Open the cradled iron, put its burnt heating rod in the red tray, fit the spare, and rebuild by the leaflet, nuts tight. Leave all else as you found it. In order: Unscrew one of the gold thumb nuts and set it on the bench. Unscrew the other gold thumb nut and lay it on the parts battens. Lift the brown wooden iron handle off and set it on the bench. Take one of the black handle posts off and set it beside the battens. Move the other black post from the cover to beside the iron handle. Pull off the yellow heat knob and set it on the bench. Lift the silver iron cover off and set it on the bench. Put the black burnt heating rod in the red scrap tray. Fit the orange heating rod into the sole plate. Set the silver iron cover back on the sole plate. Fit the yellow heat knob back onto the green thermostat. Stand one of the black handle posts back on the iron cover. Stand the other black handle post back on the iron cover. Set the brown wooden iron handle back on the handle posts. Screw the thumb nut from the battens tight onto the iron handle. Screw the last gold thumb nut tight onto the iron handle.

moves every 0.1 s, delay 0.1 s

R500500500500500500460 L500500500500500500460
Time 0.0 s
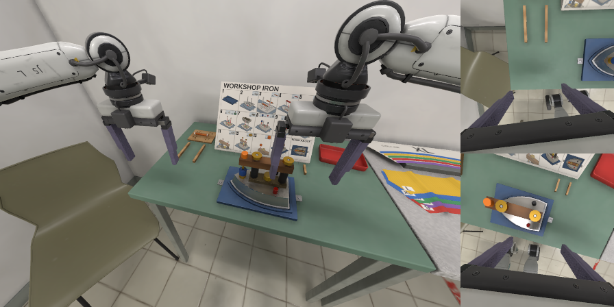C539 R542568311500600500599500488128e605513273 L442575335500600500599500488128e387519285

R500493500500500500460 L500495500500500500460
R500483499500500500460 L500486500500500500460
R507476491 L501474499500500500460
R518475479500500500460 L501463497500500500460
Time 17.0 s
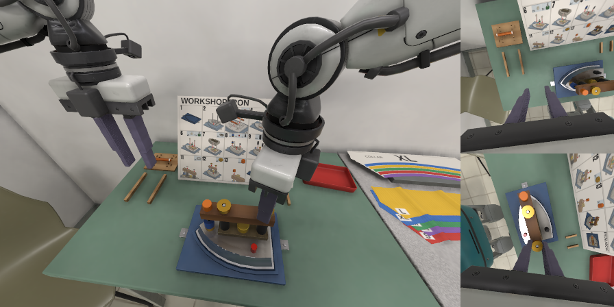C539 R518572292500600500545500589027e572470252 L449557312500600500599500488040e385511280

R500500500500445500500
R500500500500445500500
R500500500500444500500
R500500500500444500500
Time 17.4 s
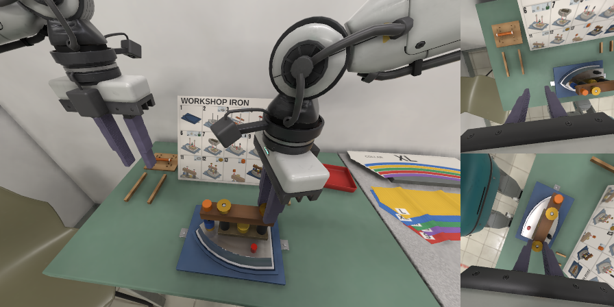C539 R517572292500600500465500594027e580478260 L449557312500600500599500488040e385511280

R500500500500445500500
R500500500500445500500e511516513
R500500501500444500500
R500500501500444500500
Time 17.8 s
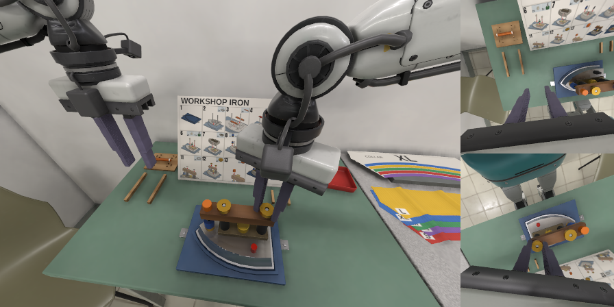C539 R517572292500600500407500537027e586486266 L449557312500600500599500488040e385511280

R500500501500444500500
R500500500500444500500e507516511
R500500500500444500500
R500500500500444500500
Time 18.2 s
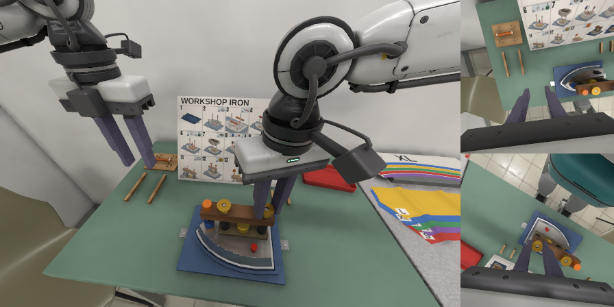C539 R518572292500600500410500455027e589493272 L449557312500600500599500488040e385511280

R500500500500444500500
R500500500500445500500e503514508
R500500500500445500500
R499500500500444500500
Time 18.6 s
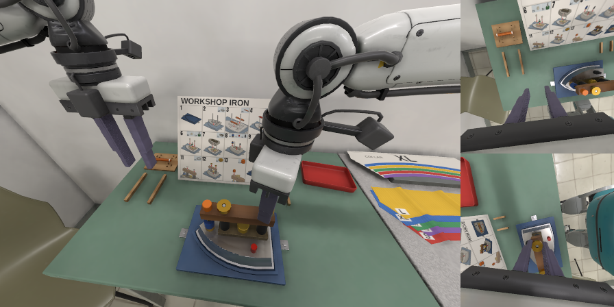C539 R518572292500600500473500404027e591501276 L449557312500600500599500488040e385511280

R499500500500444500500
R499500500500444500500e501513506
R500500500500444500500
R500500500500444500500
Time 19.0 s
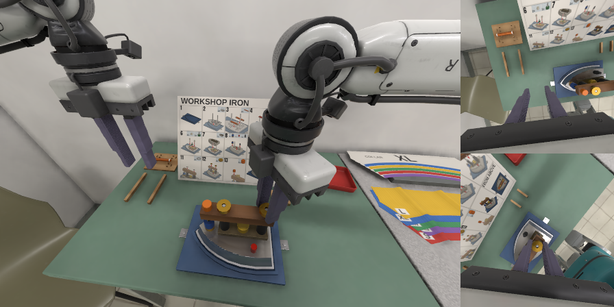C539 R518572292500600500553500415027e591507279 L449557312500600500599500488040e385511280

R500500500500444500500
R500500500500444500500e500511505
R500500500500444500500
R500500500500444500500
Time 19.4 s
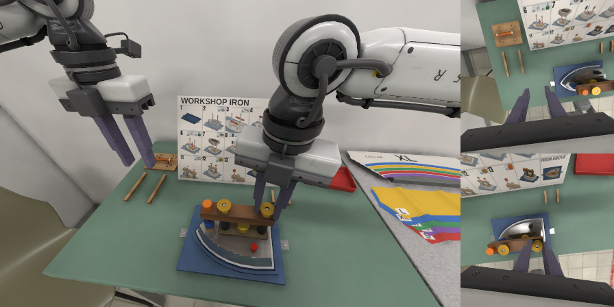C539 R518572292500600500599500483027e592513281 L449557312500600500599500488040e385511280

R500500500500444500500
R500500500500444500500e498510504
R500500500500444500500
R500500500500448500510
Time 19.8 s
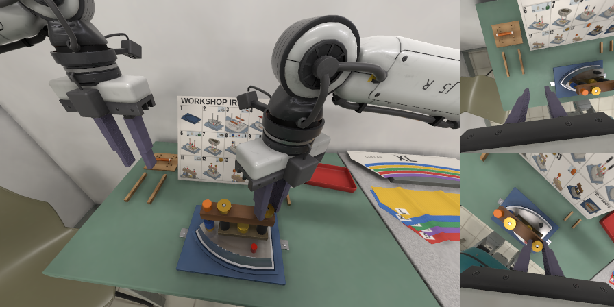C539 R518572292500600500578500562027e591518283 L449557312500600500599500488040e385511280

R500500500500468500509
R500500500500488500500
hold
hold
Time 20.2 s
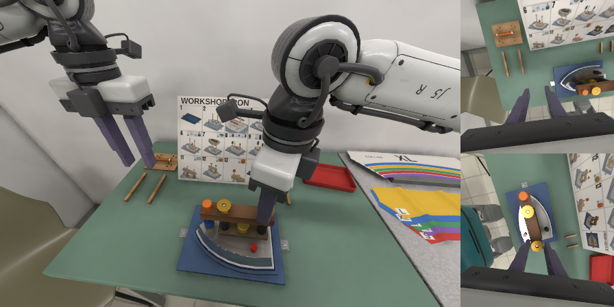C539 R518572292500600500548500588036e591520284 L449557312500600500599500488040e385511280

hold
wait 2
R500500500500523500500
R500500500500547500500e502488496
R500500500500556500500
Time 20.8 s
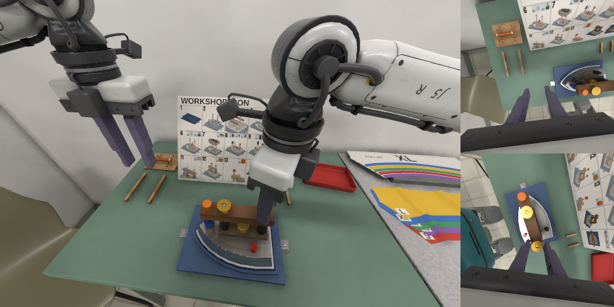C539 R517572292500600500567500574036e591518283 L449557312500600500599500488040e385511280

R500500500500556500500
R500500500500556500500
R500500500500556500500e502486494
R500499500500556500500
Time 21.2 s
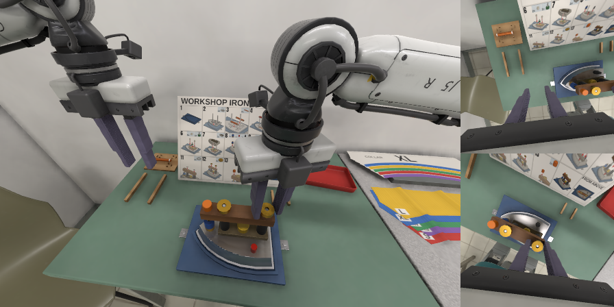C539 R517572292500600500600500499036e591513281 L449557312500600500599500488040e385511280

R500499500500556500500
R500500500500555501500e501486493
R500500500500555501500
R501500500500556500500
